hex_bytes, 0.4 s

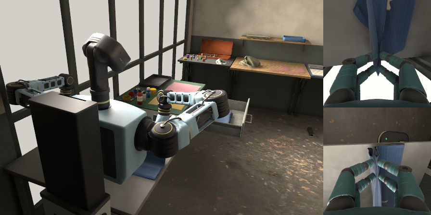R 14 646 1061, -8 98 -20, -37 -22 -90, 2, tips 18 -11 128, 19 7 128, -19 10 129, -19 -9 128. L -542 647 1288, -7 98 -20, -37 -22 -90, 1, tips 18 11 128, 19 -6 127, -19 -9 128, -19 9 128. Base. Camera 1512, 1 40 91, 100 -3 0

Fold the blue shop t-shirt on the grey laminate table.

7F96858447C2806800FFF8008008008008008008008008008008008007FD67F8457BA7E0812FFF800800800800800800800800800800800800800800800
